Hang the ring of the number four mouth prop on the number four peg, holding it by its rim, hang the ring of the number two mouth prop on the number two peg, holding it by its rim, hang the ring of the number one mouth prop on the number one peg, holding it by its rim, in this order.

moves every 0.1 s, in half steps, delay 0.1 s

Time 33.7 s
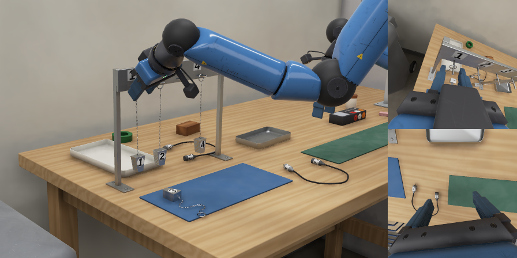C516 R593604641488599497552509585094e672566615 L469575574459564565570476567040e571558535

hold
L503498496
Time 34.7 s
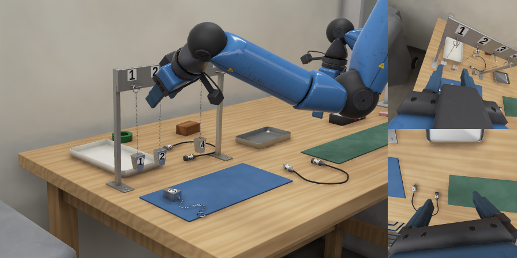C516 R593604641488599497552509585094e672566615 L483574559459563565570477567046e581563531

L521500477
L512500488
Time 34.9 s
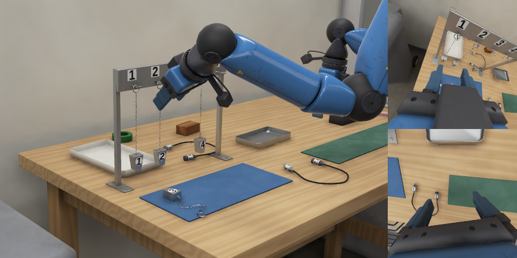C516 R593604641488599497552509585094e672566615 L487575556459563565570476567046e584564530

hold
hold
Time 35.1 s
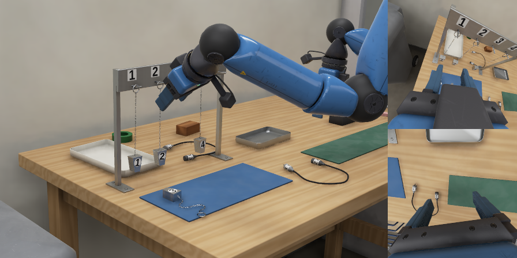C516 R593604641488599497552509585094e672566615 L487574555459563565570476567046e585565530

hold
hold
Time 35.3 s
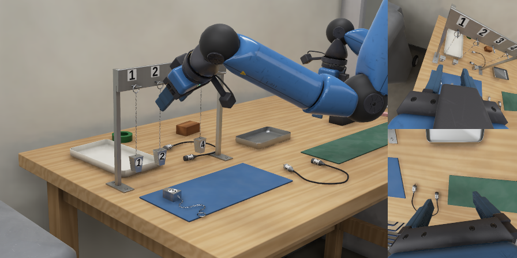C516 R593604641488599497552509585094e672566615 L487575555459563565570476567046e585565530

hold
hold
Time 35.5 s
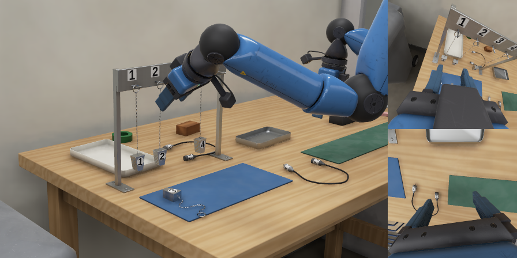C516 R593604641488599497552509585094e672566615 L487575555459563565570476567046e585565530

hold
hold
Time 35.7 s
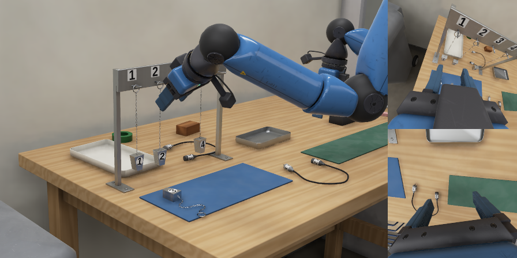C516 R593604641488599497552509585094e672566615 L487575555459563565570476567046e585565530

hold
hold
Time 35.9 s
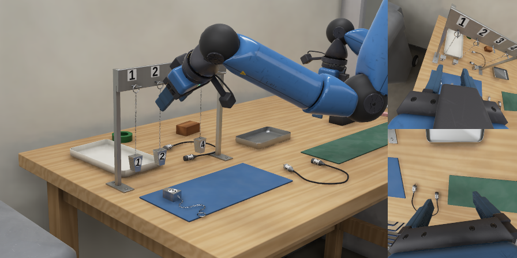C516 R593604641488599497552509585094e672566615 L487575555459564565570476567046e585565530

hold
hold
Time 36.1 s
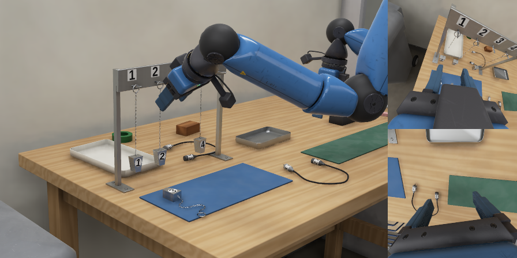C516 R593604641488599497552509585094e672566615 L487575555459563565570476567046e585565530

hold
hold
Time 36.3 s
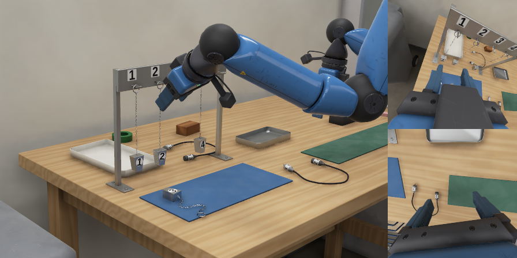C516 R593604641488599497552509585094e672566615 L487575555459563565570476567046e585565530

hold
hold
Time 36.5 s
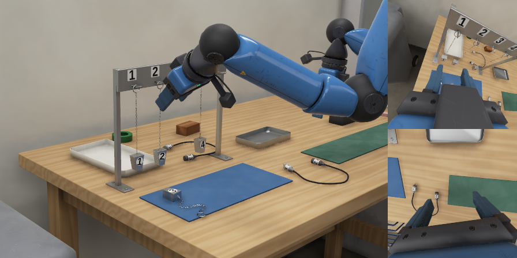C516 R593604641488599497552509585094e672566615 L487575555459563565570476567046e585565530

hold
hold
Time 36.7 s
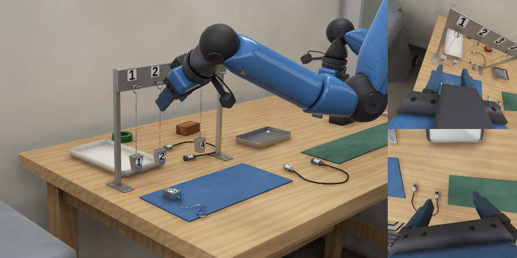C516 R593604641488599497552509585094e672566615 L487575555459563565570476567046e585565530

hold
hold
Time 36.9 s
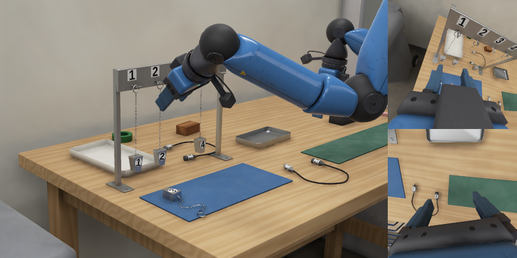C516 R593604641488599497552509585094e672566615 L487575555459563565570476567046e585565530

hold
hold
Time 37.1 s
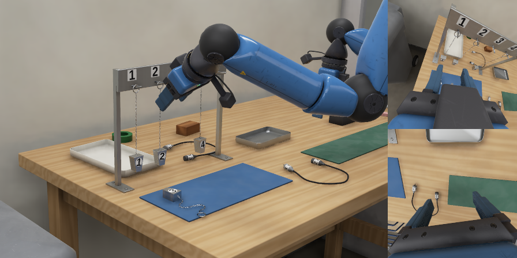C516 R593604641488599497552509585094e672566615 L487575555459563565570476567046e585565530

hold
hold
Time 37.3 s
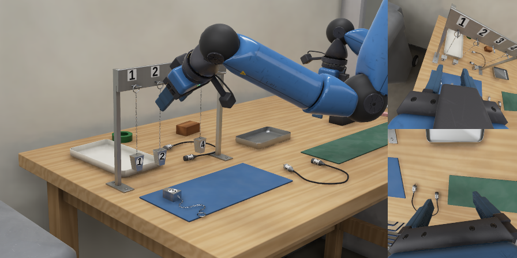C516 R593604641488599497552509585094e672566615 L487575555459563565570476567046e585565530

hold
hold
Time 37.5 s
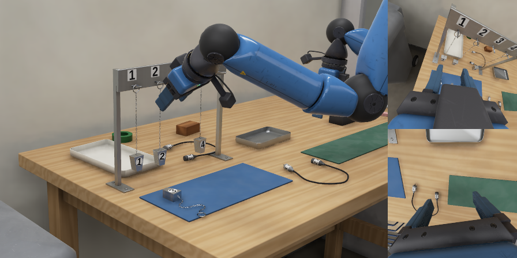C516 R593604641488599497552509585094e672566615 L487575555459563565570476567046e585565530

hold
hold
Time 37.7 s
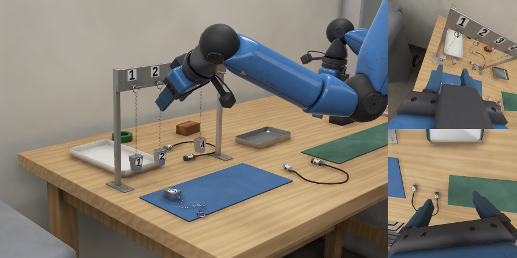C516 R593604641488599497552509585094e672566615 L487575555459563565570476567046e585565530

hold
hold
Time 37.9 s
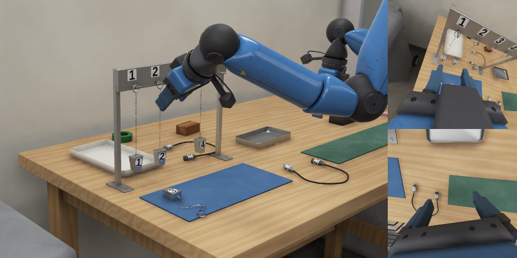C516 R593604641488599497552509585094e672566615 L487575555459563565570476567046e585565530

hold
hold
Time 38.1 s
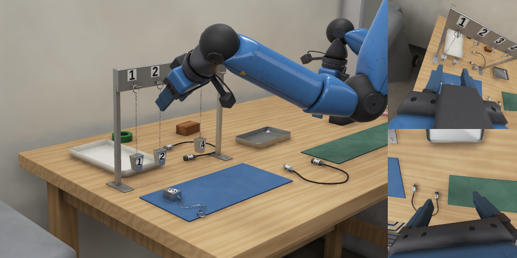C516 R593604641488599497552509585094e672566615 L487575555459563565570476567046e585565530

hold
hold
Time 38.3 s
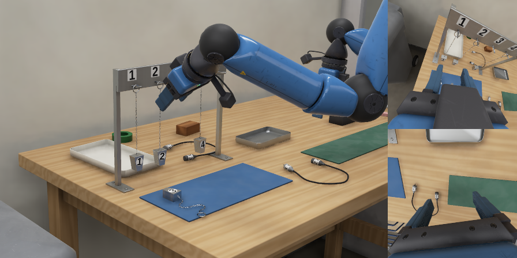C516 R593604641488599497552509585094e672566615 L487575555459563565570476567046e585565530

done
